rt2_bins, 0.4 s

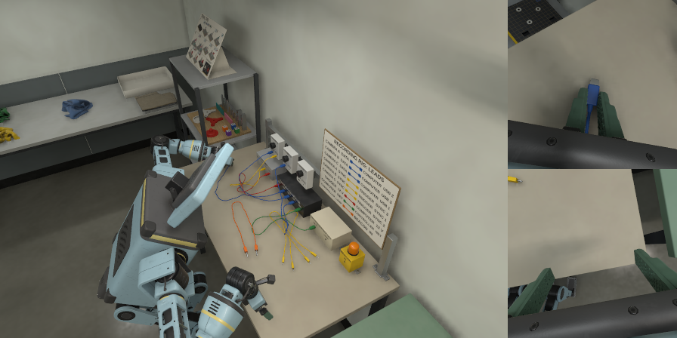R 385 -372 148, 33 9 -94, 26 -97 0, 110. L 411 648 17, 38 51 -77, 80 -60 -1, 15. Base. Camera 270 -1028 1310, 13 77 -63, 98 -20 -4

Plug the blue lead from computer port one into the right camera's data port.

0 128 128 128 128 128 128 0 124 114 177 128 128 123 255 128 128 128
